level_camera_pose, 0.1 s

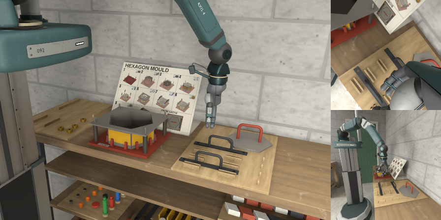R 159 379 902, -14 80 -58, 19 60 78, 34, tips 15 22 124, 21 71 125, 4 71 125. Base. Camera 553, 1 35 94, 100 -3 0
R540595475486580442519560578034t500500500i500500500m500500500 B500500500

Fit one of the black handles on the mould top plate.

R542601475486580441519560577034
